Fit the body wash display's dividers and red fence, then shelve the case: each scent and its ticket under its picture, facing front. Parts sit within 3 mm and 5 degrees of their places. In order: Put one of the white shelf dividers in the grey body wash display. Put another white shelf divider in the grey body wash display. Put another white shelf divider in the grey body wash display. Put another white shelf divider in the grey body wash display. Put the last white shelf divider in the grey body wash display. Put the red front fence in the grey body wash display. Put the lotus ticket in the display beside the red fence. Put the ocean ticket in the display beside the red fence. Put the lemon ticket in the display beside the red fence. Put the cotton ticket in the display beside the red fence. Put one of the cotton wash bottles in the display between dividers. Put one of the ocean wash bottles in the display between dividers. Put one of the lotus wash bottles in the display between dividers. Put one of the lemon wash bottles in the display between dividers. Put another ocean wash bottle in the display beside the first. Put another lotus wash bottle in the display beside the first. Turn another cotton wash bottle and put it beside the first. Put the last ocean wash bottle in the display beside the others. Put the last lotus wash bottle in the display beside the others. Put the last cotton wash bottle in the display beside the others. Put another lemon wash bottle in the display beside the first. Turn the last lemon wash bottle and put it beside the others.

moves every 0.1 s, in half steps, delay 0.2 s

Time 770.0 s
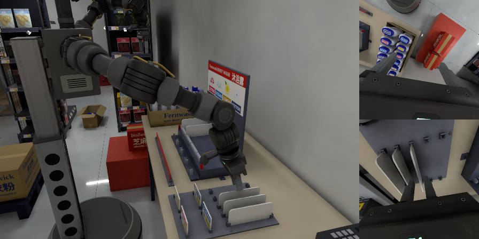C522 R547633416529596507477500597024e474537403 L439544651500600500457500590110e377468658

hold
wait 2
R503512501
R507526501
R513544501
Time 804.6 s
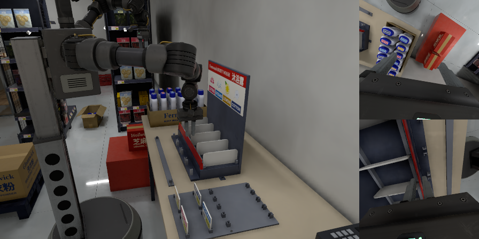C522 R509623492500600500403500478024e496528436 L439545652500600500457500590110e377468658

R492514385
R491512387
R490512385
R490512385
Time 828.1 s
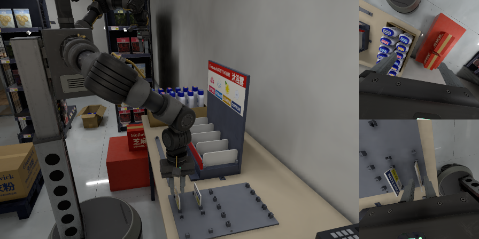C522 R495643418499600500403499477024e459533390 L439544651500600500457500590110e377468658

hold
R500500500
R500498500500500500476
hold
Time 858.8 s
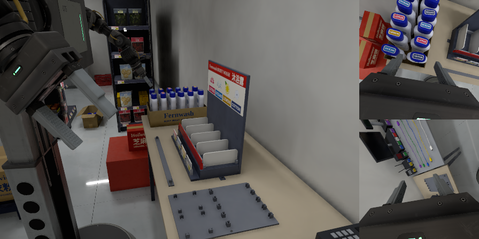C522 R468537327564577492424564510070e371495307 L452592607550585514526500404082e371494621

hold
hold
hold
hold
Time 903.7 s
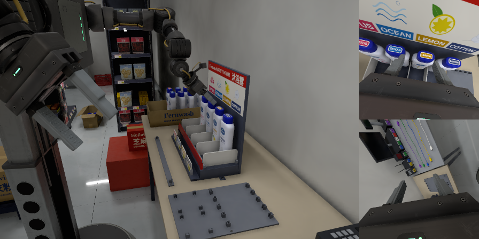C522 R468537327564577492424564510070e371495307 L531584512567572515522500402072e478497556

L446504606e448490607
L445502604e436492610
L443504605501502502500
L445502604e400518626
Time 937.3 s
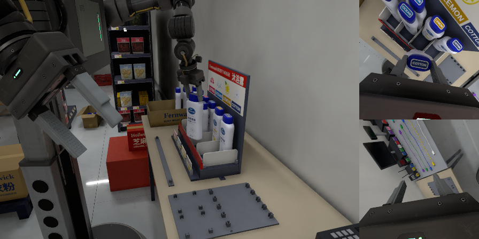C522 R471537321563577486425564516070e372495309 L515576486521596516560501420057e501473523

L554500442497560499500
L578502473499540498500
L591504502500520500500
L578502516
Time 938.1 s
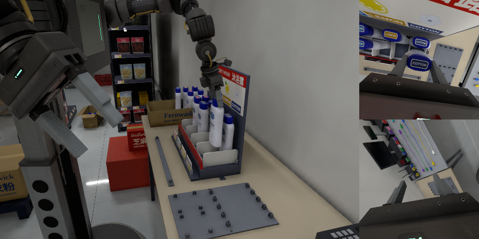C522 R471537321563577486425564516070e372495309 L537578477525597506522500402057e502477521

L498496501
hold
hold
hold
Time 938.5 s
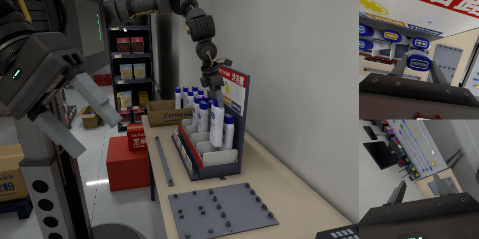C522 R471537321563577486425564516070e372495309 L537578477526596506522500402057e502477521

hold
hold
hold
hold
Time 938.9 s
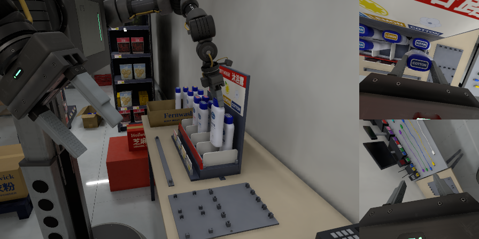C522 R471537321563577486425564516070e372495309 L537578477526596506522500402057e502477521

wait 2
L501504502
L501514502
L501524502
L500530500
L500542500
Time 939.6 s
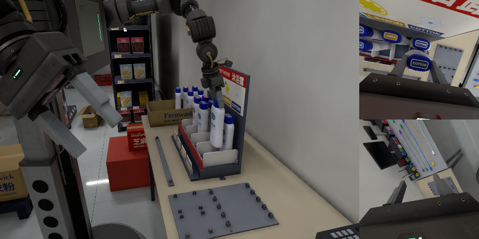C522 R471537321563577486425564516070e372495309 L537580477526596506522500402057e502480521

L500554500
L498558501e506560498
L498552501e503554503
L498538501e502540499
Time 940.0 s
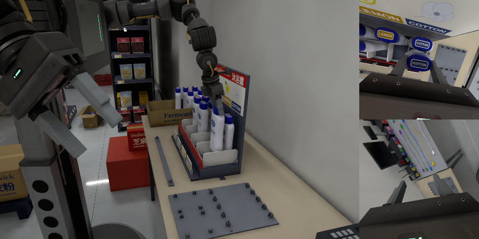C522 R471537321563577486425564516070e372495309 L537590477526596506522500402057e503489520

L500522500e500518494
hold
hold
L498500501
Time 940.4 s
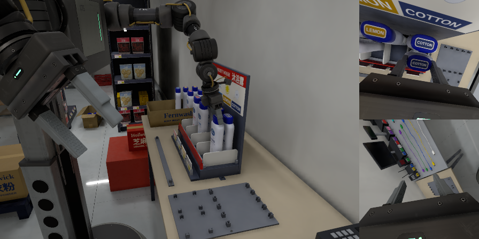C522 R471537321563577486425564516070e372495309 L538597477526596506522500402057e503494519

hold
hold
L498502501500500500515
hold
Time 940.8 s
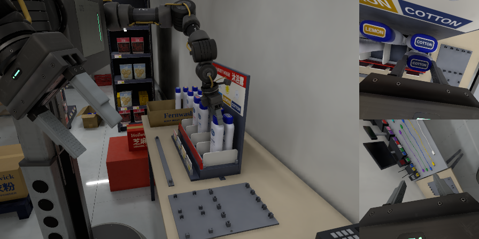C522 R471537321563577486425564516070e372495309 L537597477526596506522500402057e503494520

hold
L501500502
L501492502
L496476501
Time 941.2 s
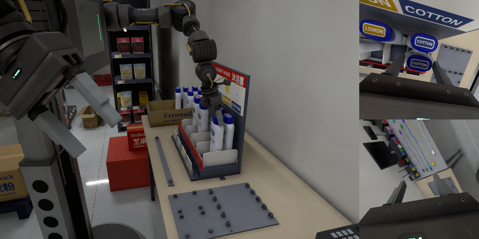C522 R471537321563577486425564516070e372495309 L537597477526596506522500402072e503494520

L491450504
L481424512
L474426536499502498500
L470452575500502496500
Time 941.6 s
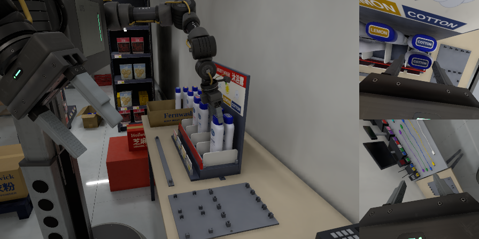C522 R471537321563577486425564516070e373495309 L536589478526596506522500402072e503487522

L468482603500502496500e491470594
L468498614500502496500
L468502614500504496500
L466504613
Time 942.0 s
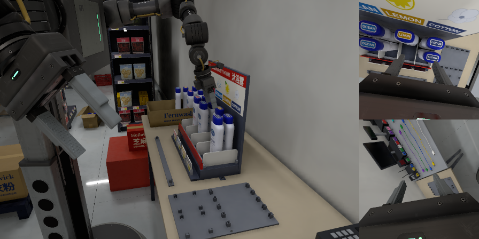C522 R471537321563577486425564516070e372495309 L530582493529595506521500402072e501480541

L467500610502502495500
L468500612502502495500e457516619
L468502612502502495500
L468504614500502496500e434528626
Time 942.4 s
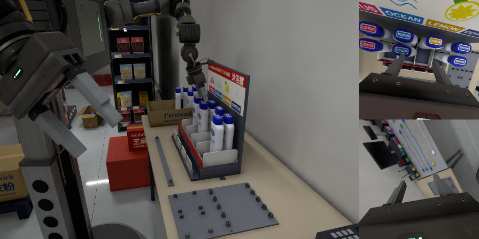C522 R471537321563577486425564516070e372495309 L524582516533594506519499402072e495481564

L468502612500504496500e424530621
L468502612502504495500
L468500612502502495500
L467500610502502495500
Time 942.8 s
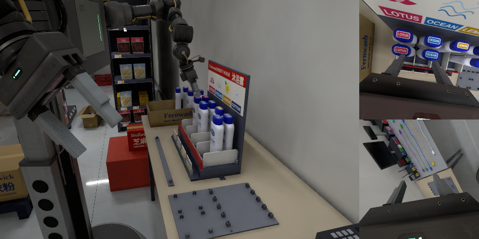C522 R471537321563577486425564516070e372495309 L518583539536593505516499401072e480486589

L467504610500502496500
L468508612500502494500e369536592
L468510612500502494500
L468512612502502495500
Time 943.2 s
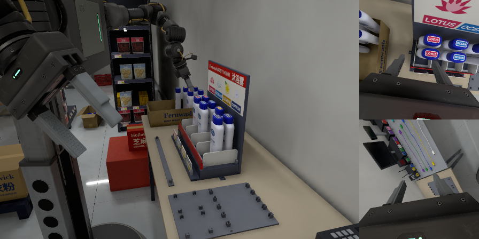C522 R471537321563577486425564516070e372495309 L511584564540591505515499401072e456491609

L469516610502504495510
L469518610502504495500
L468520608500502494500
L468520608500502494500
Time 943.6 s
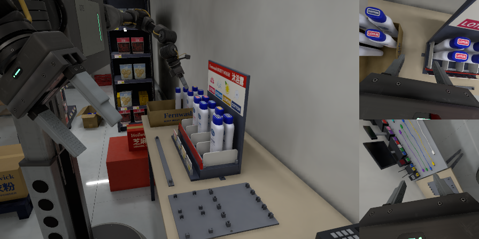C522 R471537321563577486425564516070e372495309 L505586584543590505513500401073e431496619

L469520610501502493500
L469520611502504495500
L469520610502504495500
L469520610502502495500
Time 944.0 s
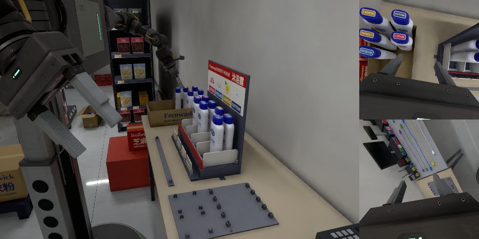C522 R471537321563577486425564516070e372495309 L499590606547588505511500401082e413498622

L470518607501502493500
L471518604
L474516590500502496500
L480512564
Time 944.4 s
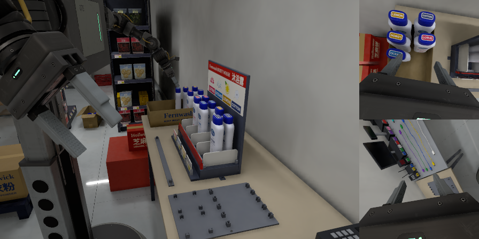C522 R471537321563577486425564516070e372495309 L493594629550586505509500400082e406498622

L489508537
L497502514
L499500503502500499500
hold
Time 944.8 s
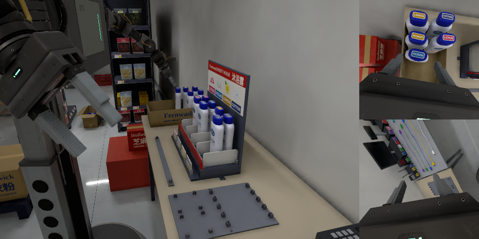C522 R471537321563577486425564516070e372495309 L489597640552586504508500400082e406498622

L500500500
hold
hold
hold
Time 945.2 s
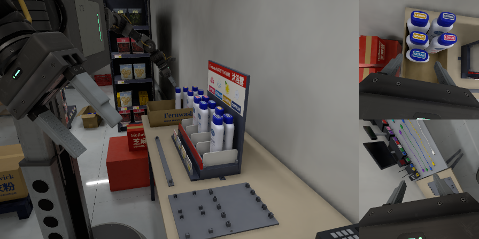C522 R471537321563577486425564516070e372495309 L489597641552585505508500400082e406498622

hold
hold
L504510500
L512524502
L519540503
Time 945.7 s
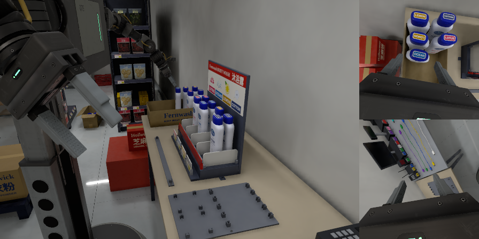C522 R471537321563577486425564516070e372495309 L490598641552585505508501400082e407498622

L525548503
L522546502
L515534500
L506518500
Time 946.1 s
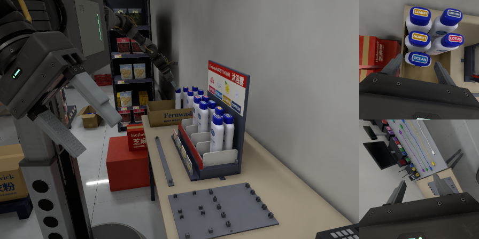C522 R471537321563577486425564516070e372495309 L494606641552585504508500400082e417501621

hold
hold
L500498500500500500469
hold
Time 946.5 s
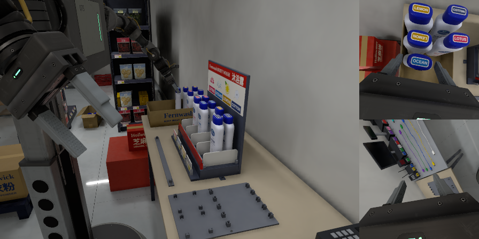C522 R471537321563577486425564516070e372495309 L495608641552585505508500400082e420502621

hold
hold
hold
hold
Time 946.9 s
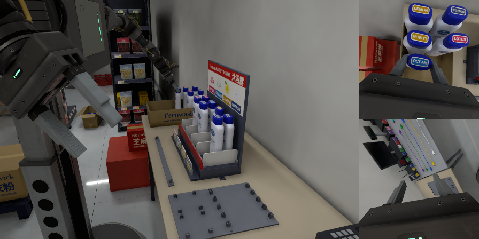C522 R471537321563577486425564516070e372495309 L495608641552585505508501400057e420502621

hold
L500500500500500500490
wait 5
L498486501
L498466501
L497430499
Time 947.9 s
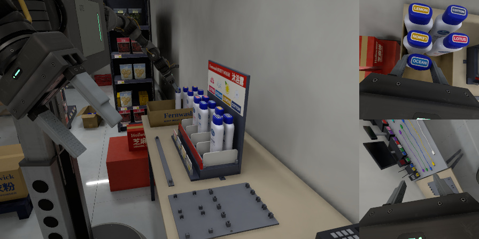C522 R471537321563577486425564516070e372495309 L495608641552585505508501400057e419501621

L496398495
L494382485
L496384469
L500402442499498498500
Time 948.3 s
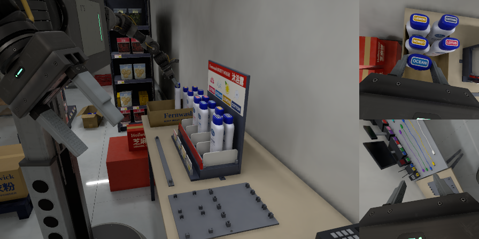C522 R471537321563577486425564516070e373495309 L494591640551586505509501400057e407498622

L508426417499496498500
L511456394499494498500
L514480384499494498500
L513494378499494498500
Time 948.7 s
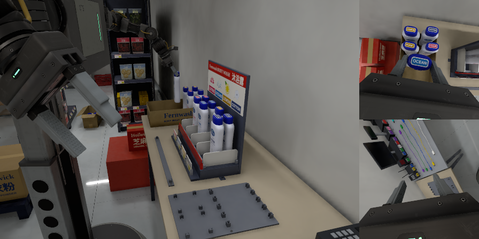C522 R471537321563577486425564516070e372495309 L494576628551586506511501401057e400496621

L513498378499494498500
L512498379498494501500
L513498378498496501500
L514500380500496500500
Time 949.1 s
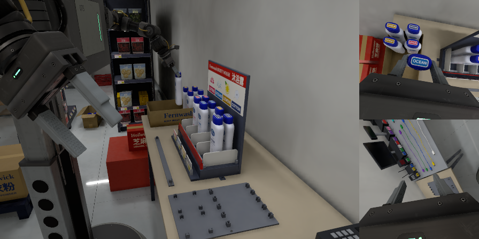C522 R471537321563577486425564516070e373495309 L496575604551585509516501401057e408496622

L515500382499494498500
L512498381498494501500e635506476
L513498378498494501500e661500457
L519498380e680482434
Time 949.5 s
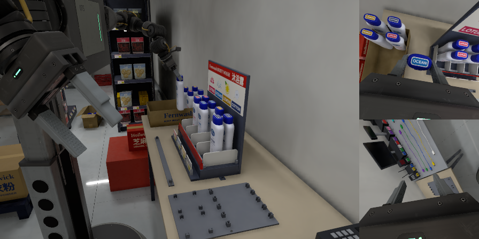C522 R471537321563577486425564516070e373495309 L499576580551585511519501402057e431498619

L522500379499496498500e696460402
L524498383e694436370
L525496380e685424337
L526496382e660420313
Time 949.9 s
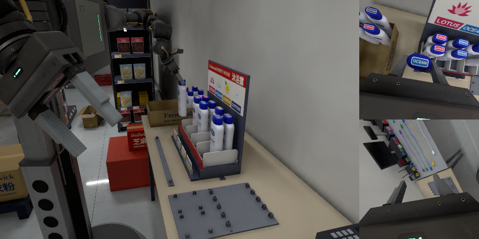C522 R471537321563577486425564516070e373495309 L502576556551585511522500402057e469491600

L528496383e624430310
L531498390e585458332
L534500402e554482372
L536502438
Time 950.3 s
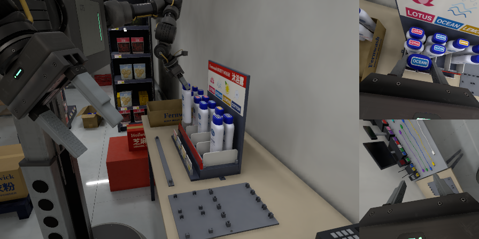C522 R471537321563577486425564516070e373495309 L508576532551585512522500402057e494478564

L533504474
L521504498
hold
hold
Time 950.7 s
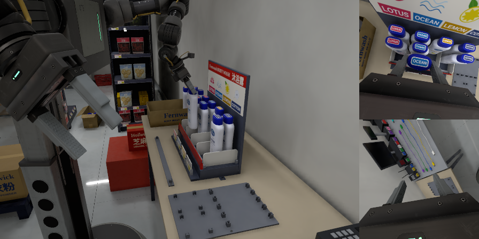C522 R471537320563577486425564516070e372495309 L515577521550586512522500403057e497479557

hold
L499496496
hold
hold
